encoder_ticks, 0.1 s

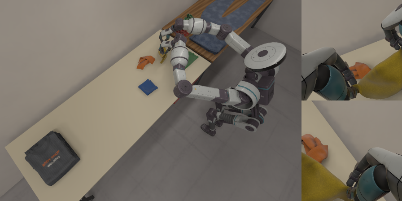R joints 128 15 -86 56 83 -57 10, 1015 47 955, 3 3 -100, 84 54 4, 0, tips 21 50 151, 29 70 154, 6 69 153. L joints 138 43 -91 96 63 -85 72, 875 207 1022, 3 2 -100, -94 -34 -3, 1, tips 21 -50 151, 29 -71 154, 6 -70 153. Torso joints 295. Base. Camera 270 1105 2178, 27 -33 -90, -74 -68 2
3510,2219,1069,2686,2998,1405,2165,0,21,50,151,29,70,154,6,69,153,3618,2538,1014,3136,2762,1079,2869,1,21,-50,151,29,-71,154,6,-70,153,295,0,0,2048

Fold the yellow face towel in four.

3533,2256,1062,2742,2970,1376,2245,0,22,55,150,30,65,152,6,68,153,3622,2532,1024,3126,2774,1090,2833,0,22,-55,149,29,-65,152,6,-69,153,295,0,0,2048
